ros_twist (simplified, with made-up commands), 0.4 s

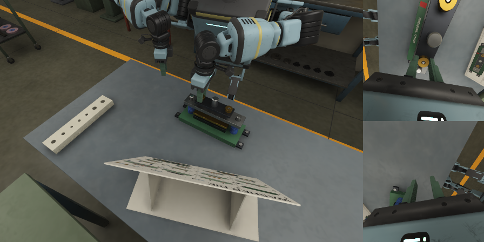R 446 -190 132, 0 0 -100, -94 -33 0, 33. L 555 29 144, 0 0 -100, 100 -8 0, 26. Base. Camera 1053 163 650, -56 -25 -79, -39 92 -2

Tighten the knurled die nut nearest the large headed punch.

right_twist: {linear: {x: 0.000, y: 0.000, z: 0.000}, angular: {x: 0.00, y: 0.00, z: 0.00}}
right_gripper: {position: 0.033}
left_twist: {linear: {x: 0.000, y: 0.000, z: 0.000}, angular: {x: 0.00, y: 0.00, z: -1.20}}
left_gripper: {position: 0.000}
cmd_vel: {linear: {x: 0.000, y: 0.000}, angular: {z: 0.000}}
